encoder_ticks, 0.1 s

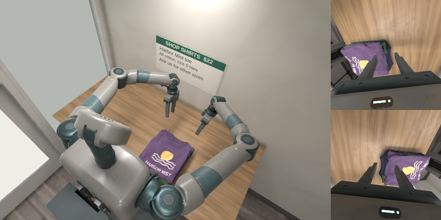R joints 85 24 -100 72 -74 81 -44, 660 -127 238, -25 14 -96, -97 0 25, 66. L joints 85 23 -98 71 -76 83 -43, 662 113 239, -25 -13 -96, 97 -1 -25, 65. Torso joints 935. Base. Camera -72 -304 1319, 53 33 -78, 57 -82 4
3021,2323,911,2864,1205,2974,1547,66,3010,2306,935,2856,1185,2989,1555,65,935,0,0,2048

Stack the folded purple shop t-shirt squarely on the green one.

3048,2363,912,2965,1195,2964,1608,70,3034,2347,938,2960,1177,2979,1617,69,935,0,0,2048
